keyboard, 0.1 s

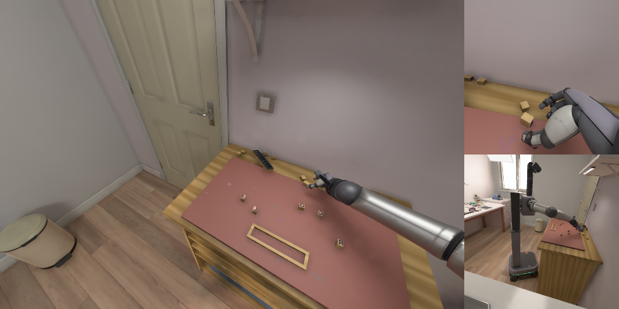R 334 526 442, -41 79 45, 74 0 68, 31, tips 13 9 104, 13 70 106, 5 37 62, -9 34 55. Base. Head 0 40. Camera 1441, 0 64 76, 100 0 0

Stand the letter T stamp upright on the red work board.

-
